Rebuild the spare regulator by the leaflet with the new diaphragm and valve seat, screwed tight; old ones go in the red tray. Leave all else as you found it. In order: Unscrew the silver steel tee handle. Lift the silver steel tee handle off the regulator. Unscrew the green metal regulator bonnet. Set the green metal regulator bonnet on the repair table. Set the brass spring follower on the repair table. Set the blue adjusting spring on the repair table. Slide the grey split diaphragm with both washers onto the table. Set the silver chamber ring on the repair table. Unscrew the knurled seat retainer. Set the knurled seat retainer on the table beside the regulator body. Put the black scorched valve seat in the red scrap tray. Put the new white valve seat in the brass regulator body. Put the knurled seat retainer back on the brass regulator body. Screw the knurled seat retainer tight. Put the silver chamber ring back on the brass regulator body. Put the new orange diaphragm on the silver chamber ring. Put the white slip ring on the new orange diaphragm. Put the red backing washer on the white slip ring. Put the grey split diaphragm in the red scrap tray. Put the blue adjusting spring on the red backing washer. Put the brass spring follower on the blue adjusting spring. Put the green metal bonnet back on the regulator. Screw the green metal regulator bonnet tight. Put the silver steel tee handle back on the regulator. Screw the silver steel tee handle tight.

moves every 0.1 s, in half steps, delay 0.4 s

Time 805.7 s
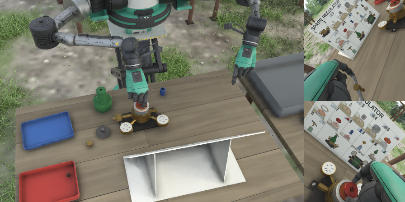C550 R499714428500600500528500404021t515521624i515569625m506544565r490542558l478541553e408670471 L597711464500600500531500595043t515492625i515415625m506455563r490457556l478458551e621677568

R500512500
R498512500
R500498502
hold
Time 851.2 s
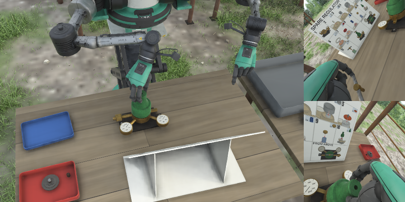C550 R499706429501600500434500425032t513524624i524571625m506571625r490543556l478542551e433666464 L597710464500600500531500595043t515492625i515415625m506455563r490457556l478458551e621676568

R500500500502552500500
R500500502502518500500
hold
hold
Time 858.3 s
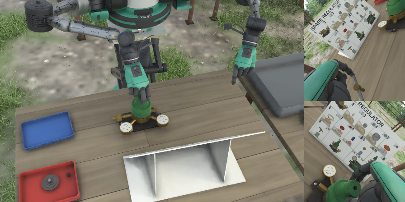C550 R499706429501600501519500402032t513522624i524569625m506569625r490543556l478542551e410652473 L597711464500600500531500595043t515492625i515415625m506455563r490457556l478458551e621677568

R504500501501610504500e610472494
R502502500501610504500e610454510
R502500500500612502500e605460517
R502500500500604502500e587482515
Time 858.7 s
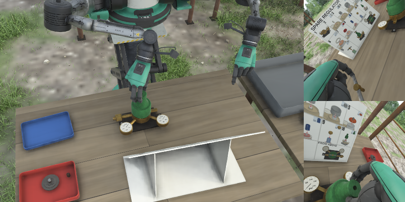C550 R499706429502600500441501419032t514522624i524569625m506569625r490543556l478542551e431648468 L597710464500600500531500595043t515492625i515415625m506455563r490457556l478458551e621676568

R502500500500566502500
hold
R502500498502504500500
hold
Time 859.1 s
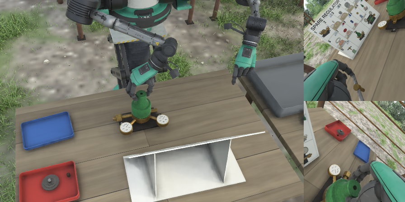C550 R499706429501600499401501486032t514522624i524570625m506569625r490543556l478542551e451641470 L597711464500600500531500595043t515492625i515415625m506455563r490457556l478458551e621677568

hold
R500500500
hold
hold
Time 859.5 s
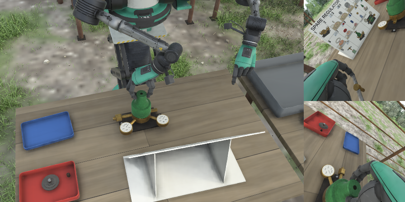C550 R499706429500600500400500497032t514523624i524570626m506569625r490543556l478542551e453641470 L597710464500600500531500595043t515492625i515415625m506455563r490457556l478458551e621676568

hold
R500500500
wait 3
Rt504520495
R500500498500498500500t502510498i499494499m500496499
R500500498500494500500t500499500i500501500m500501500
R500500498500486500500
R500500498500472500500t500499500i500501500m500502500
R500500498500436500500t500498500i500502500m500502500
R500500500500400498500t500497500i500503500m500503500e436468511
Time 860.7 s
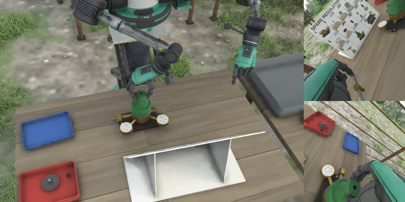C550 R499706429500600500400500496033t515522624i524570626m506570625r490543556l478542551e453641470 L597710464500600500531500595043t515492625i515415625m506455563r490457556l478458551e621676568

R500498502500384498500t500495500i500505500m500505500r500500503l500499501
R497498504498382500500t500497500r500498506l501498505
R498498502498382500500r500496505l501499504e394496517
R500498500500382500500r500498505l501499506
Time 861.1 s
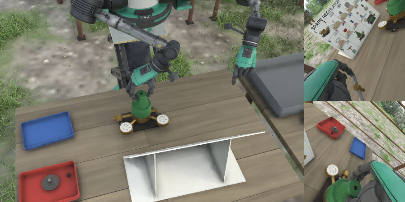C550 R499706428500600500408500461038t515520625i524573626m506573625r490543556l478542551e445637471 L597711464500600500531500595043t515492625i515415625m506455563r490457556l478458551e621677568

R500500502500382498500r500501503e394526521
R500500502500384498500r500501503l500499504
R498498502500394498500r500500502l500500502
R498498500500404498500e439540515
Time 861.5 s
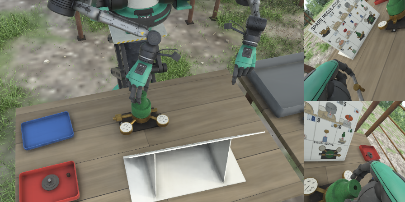C550 R499706429500600500472500404046t515516625i524577626m506577625r490540561l478540555e423636474 L597711464500600500531500595043t515492625i515415625m506455563r490457556l478458551e621677568

R498500498500410498500r500499501
R500500498500414498500
R500498498502416498500e484568486
R500498498502412498500e502586474 Le500498500
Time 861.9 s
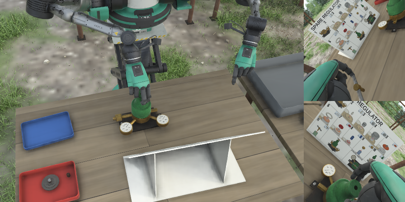C550 R499706429499600500551500414046t515516625i524577626m506578625r490541565l478539559e406644478 L597710464500600500531500595043t515492625i515415625m506455563r490457556l478458551e621677568

R496502497502404498500e523584467
R498502498502396498500
R500502500502388498500
R502498500502384500500e595514459
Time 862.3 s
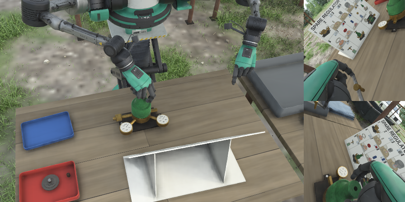C550 R499706429499600499593501463046t515516625i524577626m506578625r490540566l478539559e403658476 L597710464500600500531500595043t515492625i515415625m506455563r490457556l478458551e621676568

R502500502502382500500
R502498502502398500500e605492473
R500502502504444503500
R500498500502484502500
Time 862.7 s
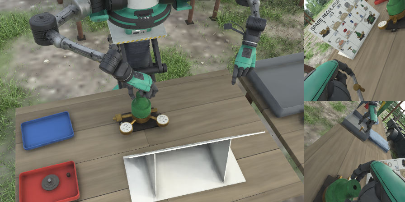C550 R499706429500600499592500540046t515516625i524577626m506578625r490540566l478539559e417666467 L597710464500600500531500595043t515492625i515415625m506455563r490457556l478458551e621676568

hold
hold
hold
Rt500502500i500497500m500498500
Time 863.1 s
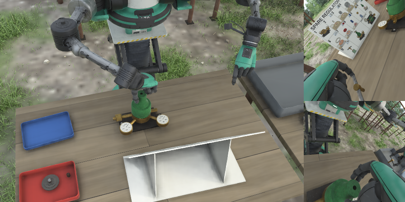C550 R499706429501600500555500584046t515516625i524577626m506578625r490540566l478539560e431666464 L597711464500600500531500595043t515492625i515415625m506455563r490457556l478458551e621676568

Rt500505500i500494500m500495500
Rt500505500i500494500m500495500
Rt500505500i500494500m500495500
Rt500499500i500494500m500495500
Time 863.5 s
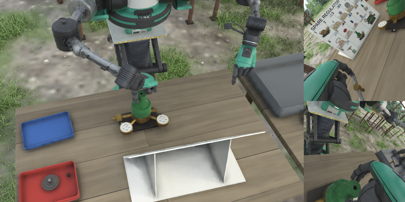C550 R499706429501600500555500583046t515516625i524577626m506577625r490540566l478539560e431665464 L597710464500600500531500595043t515492625i515415625m506455563r490457556l478458551e621676568

Rt500499500i500498500m500495500
Rt501504499i500497499m500499499
Rt501513497i499494498m500497498r500500498l501500499
Rt502520495i499490497m500494497r500500497l501500497
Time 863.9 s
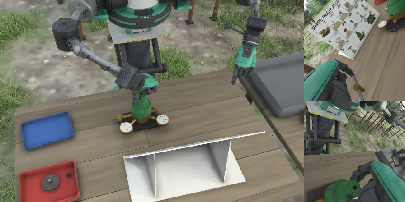C550 R499706429500600500555500583036t515520625i524571626m506571625r490540566l478539560e431665464 L597710464500600500531500595043t515492625i515415625m506455563r490457556l478458551e621676568

Rt502522495i499488497m500491497r500500497
R500498502500502500500t502520495r500500497l501500497
R500498502500536500500i498488497r500500497
R498498502500580500500r500500497l500500498e416496520
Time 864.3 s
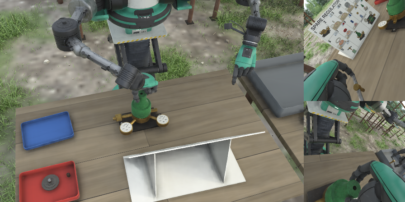C550 R499706429500600500555500583034t515521624i524570626m506570625r490540565l479539559e431665464 L597711464500600500531500595043t515492625i515415625m506455563r490457556l478458551e621676568

R498498502500604500500r500500497l500500498
R498498500500610500500
R500498500498608500500r500501498l500501498e417478541
R500498500498606498500
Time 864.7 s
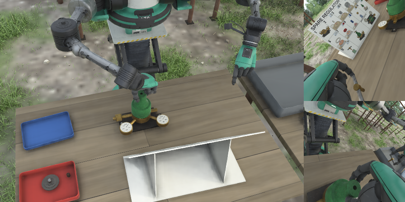C550 R499706429500600500570500571032t515522624i524569625m506570625r490540561l479539555e422665466 L597711464500600500531500595043t515492625i515415625m506455563r490457556l478458551e621676568

R500498502498602498500
R500498502500596500500r500501498l500501499
R500498500500592500500e494464513
R500498500498592500500
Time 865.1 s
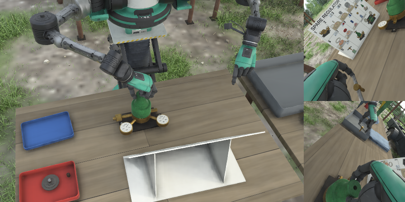C550 R499706429499600500600501500032t514522624i524569625m506570625r490540558l479540553e405661474 L597710464500600500531500595043t515492625i515415625m506455563r490457556l478458551e621676568

R500498502498592502500t505520495r499502499l500501499
R502500502500598502500
R502500500500606502500e570460474
R502498500500610502500
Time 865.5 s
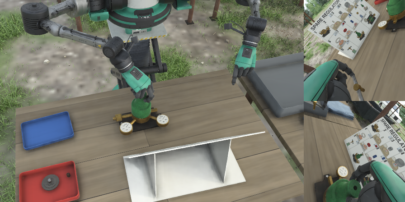C550 R499706429501600501575500434032t513522624i524569625m506570625r490541556l478541552e402655477 L597711464500600500531500595043t515492625i515415625m506455563r490457556l478458551e621676568

R502498500499612504500
R502498500499612504500e605484473
R502498500500610502500e602488480
R502500500502610502500e604478493
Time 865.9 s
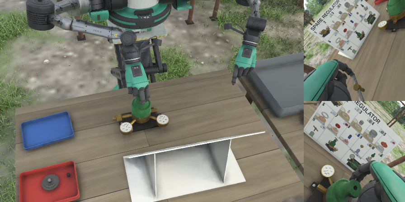C550 R499706429501600501511500401032t514522624i524569625m506570625r490543556l478542551e415648472 L597710464500600500531500595043t515492625i515415625m506455563r490457556l478458551e621676568

R502500500501610504500e610462508
R502500500501610504500e605470513
R502498500502606502500e585488512
R502498500500570502500
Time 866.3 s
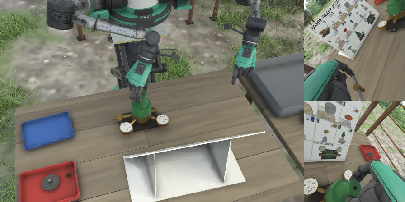C550 R499706429502600500434501425032t514522624i524569625m506570625r490543556l478542551e436645468 L597710464500600500531500595043t515492625i515415625m506455563r490457556l478458551e621676568

R502498500500528502500
hold
hold
R500498500500496500500t504516497i499491498m500493498
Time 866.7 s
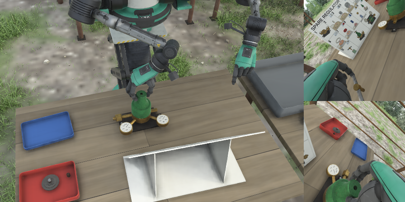C550 R499706429501600500400501492032t514522624i524569625m506570625r490543556l478542551e453641470 L597710464500600500531500595043t515492625i515415625m506455563r490457556l478458551e621676568

R500498502500492500500t502506499i499496499m500497499
R500498502500484500500t500499500i500501500m500501500
R500500500502472500500t499499500i500501500
R500500500502438500500t499499500i500501500m500502500e467478507
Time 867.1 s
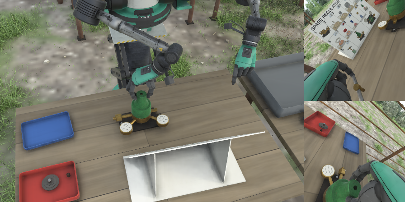C550 R499706429500600500400500497032t514522624i524569625m506570625r490543556l478542551e453641470 L597710464500600500531500595043t515492625i515415625m506455563r490457556l478458551e621676568

R500500500500402500500t499498500i500502500m500502500
R500498502500384498500t500495500i500505500m500505500r500500501l500500501e415470514
R500498502500382498500t500496500i500506500r500498504l501498503
R500498502500382500500r500499503l501497504e396494517
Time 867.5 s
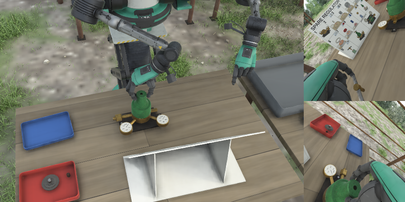C550 R499706429500600500402500479036t515520624i524571626m506572625r490543556l478542551e449639471 L597711464500600500531500595043t515492625i515415625m506455563r490457556l478458551e621676568

R500498500500382500500t501500500i500501500r500498506l500499503
R500498500500382498500r500500504l500500502e390522522
R500500500500384498500r500500504l500500502
R498498502498394498500r500500502
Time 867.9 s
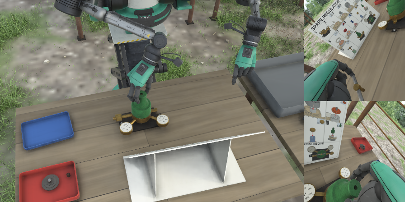C550 R499706429500600500451501413045t514516624i524577626m506576625r490542558l478541553e430635474 L597710464500600500531500595043t515492625i515415625m506455563r490457556l478458551e621676568

R498500500500404498500r500500502l500500502e437544513
R498500498500410498500r500500502
R501498496501414496500l501500502
R500498498503416496500r500499501e484568486
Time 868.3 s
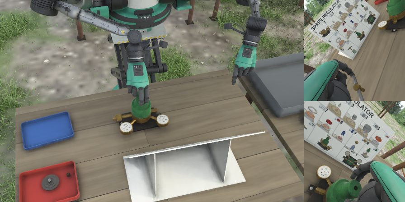C550 R500706429499600500535501406046t515516624i524577626m506577625r490541563l478540556e409642478 L597710464500600500531500595043t515492625i515415625m506455563r490457556l478458551e621676568

R500500498502410498500e502586474 Le500498500
R496502497502404500500l500499501e523584467
R498502498502396500500
R500502498502388498500
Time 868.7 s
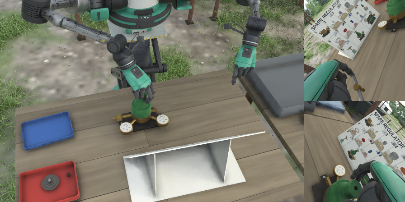C550 R500706429500600499586500448046t515516624i524577626m506577625r490541565l478540558e403652477 L597710464500600500531500595043t515492625i515415625m506455563r490457556l478458551e621676568

R502500500502384498500e595518457
R502500500502382500500
R502498502502400500500e605492473
R502498502502444500500
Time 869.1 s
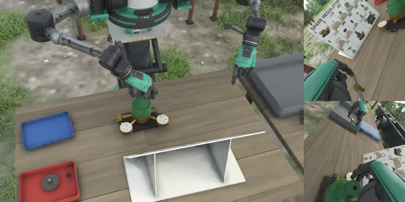C550 R499706429499600499598501519045t515516624i524577626m506577625r490540566l478539560e412666469 L597711464500600500531500595043t515492625i515415625m506455563r490457556l478458551e621676568

R498498502
hold
hold
hold
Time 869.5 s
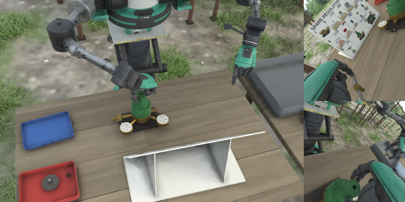C550 R500706429501600500557499582045t515516624i524577626m506577625r490540566l478539560e431665464 L597710464500600500531500595043t515492625i515415625m506455563r490457556l478458551e621676568

Rt500502500i500497499m500499500
Rt500505500i500494500m500495500
hold
Rt500504500i500495500m500495500
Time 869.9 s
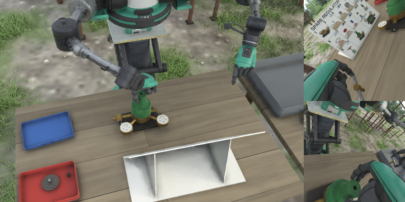C550 R499706429501600500555500583045t515516624i524577626m506577625r490540566l478539560e431665464 L597710464500600500531500595043t515492625i515415625m506455563r490457556l478458551e621676568

Rt500500501i500494500m500495500
Rt500499500i500499500m500495500
Rt500505499i499497499m500499499
Rt501514497i499494498m500497498r500501498l501501498
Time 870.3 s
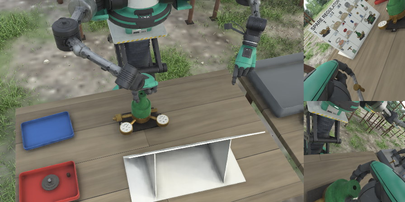C550 R499706429501600500555500583037t515520624i524572626m506572625r490540566l478539560e431665464 L597710464500600500531500595043t515492625i515415625m506455563r490457556l478458551e621676568

R498500498500502500500t501517496i499492498m500495498r500500497
R500498500500536500500t501514497i499493498r500500497l501501497
R500498500500580500500t501514497i499491498m500493498r500500497e418496518
R500498502500604500500t501515497r500500497l500500498
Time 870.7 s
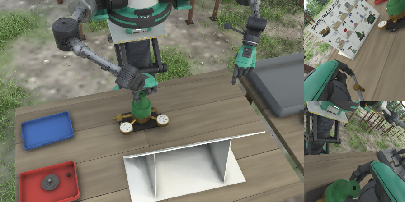C550 R499706429501600500555500583035t515520624i524570625m506570625r490540566l478539560e431665464 L597710464500600500531500595043t515492625i515415625m506455563r490457556l478458551e621676568

R500498502500610500500t502516496i498490498m500493498r500500497l500500498e403484539
R500498502500608500500t503518496i498490498m500492498r500500497l500500498
R500498502498606498500t504520496i498490498r500501497l500501498
R500498502498602498500r500501497l500501498
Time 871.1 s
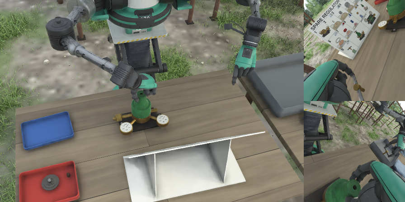C550 R499706429500600500583500556032t514522624i525570625m506570625r490540562l479540556e417665467 L597711464500600500531500595043t515492625i515415625m506455563r490457556l478458551e621676568

R502498502500596500500t504520495l500501498e473466522
R502500502500592500500i498489497m500491497r500501498l500501498
R502500502498590500500
R502500502498592502500e525464494
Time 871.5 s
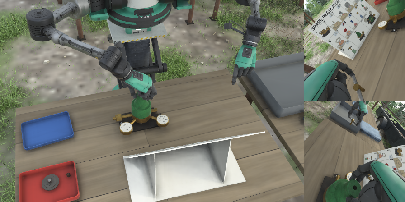C550 R499706429500600500598500480032t514523624i524569625m506570625r490541558l478541553e403660475 L597711464500600500531500595043t515492625i515415625m506455563r490457556l478458551e621676568

R502500502500600502500t506519495r499502499
R502500502500606502500
R502500502500610502500e589464471
R502500500500610502500
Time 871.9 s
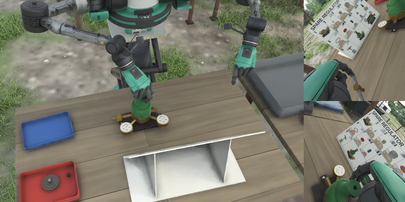C550 R499706429501600500563500423032t513523624i524569625m506570625r490542556l478542551e404653476 L597710464500600500531500595043t515492625i515415625m506455563r490457556l478458551e621676568

R502500500499610504500e607476475
R502500500499612504500
R502500502501612504500e607486489
R502500500502610502500e607472503
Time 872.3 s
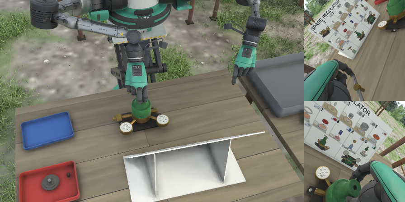C550 R499706429502600500490501401032t514523624i524570625m506570625r490543556l478542551e420647471 L597710464500600500531500595043t515492625i515415625m506455563r490457556l478458551e621676568

R502500500502610502500e599472512
R502498500500606502500
R502498500500570502500
hold
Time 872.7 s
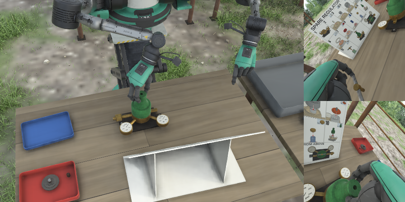C550 R499707429501600500420501440032t515523624i524570625m506569625r489543556l478542551e441642469 L597711464500600500531500595043t515492625i515415625m506455563r490457556l478458551e621676568

hold
hold
R500498500502498500500t504516496i498491498m499493498
R500500500500494500500t501506499i499496499m500497499
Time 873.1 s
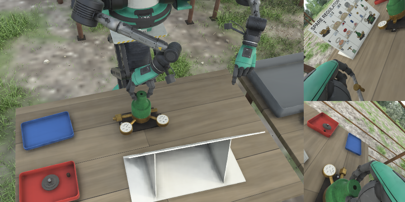C550 R499706429501600500400501497032t515523624i524570625m506570625r489543556l478542551e452643469 L597711464500600500531500595043t515492625i515415625m506455563r490457556l478458551e621676568

R500500500500486500500t499500500i500501500m500501500e497486506
R500498500500472500500t500499500e496472512
R500500498500436500500t499498500i500501500m501502500e473460516
R500500500500402500500t500498500i500502500m501502500
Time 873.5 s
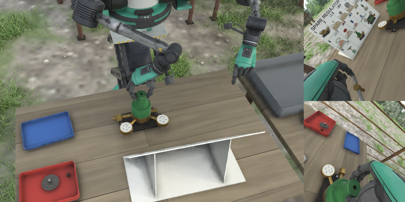C550 R499706429501600500400501496032t515523624i524570625m506569625r489543556l478542551e452643469 L597710464500600500531500595043t515492625i515415625m506455563r490457556l478458551e621676568

R500498502500386500500t500495500i500505500m500505500r500499501l500500501
R500498502500382500500t500496500i500505500m500506500r500498504l501498503
R500498500500382500500m500504500l500499503
R500500500500382498500i499501500m500501500r500499506l501498505e386514518
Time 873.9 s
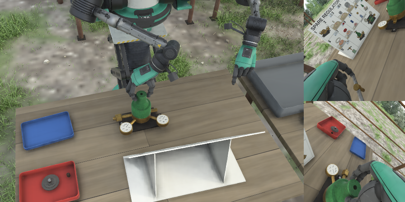C550 R499707429500600500408500461037t515520624i524572625m506572625r490543556l478542551e445636472 L597711464500600500531500595043t515492625i515415625m506455563r490457556l478458551e621676568

R500500502500382498500l500500503
R498498502500384498500r500500502l500500503e398536524
R498498500500394498500r500500502l500500502
R498500498500404498500r500500502
